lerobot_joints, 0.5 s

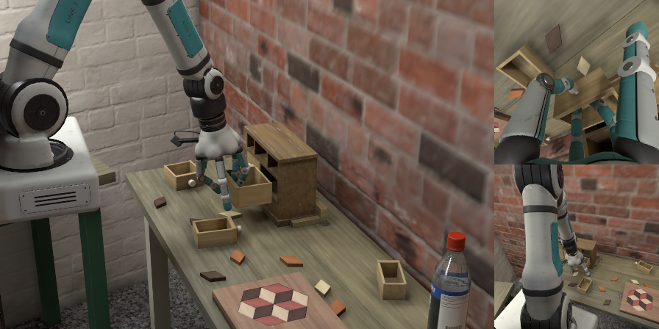R joints -20 24 129 -13 16 32, 479 139 827, 19 0 -98, 98 2 19, 25, tips 0 -21 146, 100 -33 140, 12 17 146, -12 17 146, -89 -29 145. Torso joints 647. Base. Camera 19 -1410 1579, 29 87 -40, 95 -31 0
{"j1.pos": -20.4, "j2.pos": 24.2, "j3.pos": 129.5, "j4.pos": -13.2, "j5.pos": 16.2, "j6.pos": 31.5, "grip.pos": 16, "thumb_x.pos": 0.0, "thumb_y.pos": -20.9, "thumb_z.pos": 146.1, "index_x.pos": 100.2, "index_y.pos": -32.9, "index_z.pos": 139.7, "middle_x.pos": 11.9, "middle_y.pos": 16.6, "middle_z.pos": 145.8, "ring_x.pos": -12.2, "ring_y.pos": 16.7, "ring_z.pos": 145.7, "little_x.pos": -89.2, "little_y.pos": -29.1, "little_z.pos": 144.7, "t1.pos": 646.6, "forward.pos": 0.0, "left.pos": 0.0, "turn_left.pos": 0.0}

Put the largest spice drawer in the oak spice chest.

{"j1.pos": -20.0, "j2.pos": 24.9, "j3.pos": 128.6, "j4.pos": -14.3, "j5.pos": 15.4, "j6.pos": 31.7, "grip.pos": 7, "thumb_x.pos": 0.0, "thumb_y.pos": -4.3, "thumb_z.pos": 136.9, "index_x.pos": 99.4, "index_y.pos": -32.3, "index_z.pos": 140.7, "middle_x.pos": 7.5, "middle_y.pos": 2.9, "middle_z.pos": 138.8, "ring_x.pos": -6.9, "ring_y.pos": 3.1, "ring_z.pos": 138.8, "little_x.pos": -90.1, "little_y.pos": -29.1, "little_z.pos": 144.7, "t1.pos": 646.7, "forward.pos": 0.0, "left.pos": 0.0, "turn_left.pos": 0.0}
